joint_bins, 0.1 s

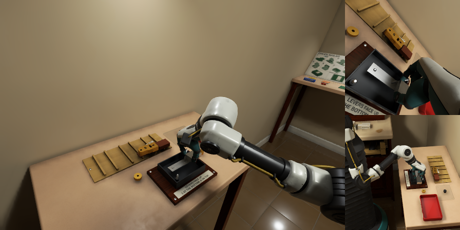R joints -4 26 115 1 -86 29, 388 -395 917, -14 -13 -98, 90 -42 -8, 15, tips 16 26 124, 16 67 125, 7 45 63, -10 43 56, -22 42 51. Torso joints 429. Base. Camera 276 65 1313, 33 -82 -47, -90 -42 9

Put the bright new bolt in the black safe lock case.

125 127 128 124 134 132 1 128 128 128 128 128 128 128 128 128 128 128 128 128 128 128 128 128 128 128
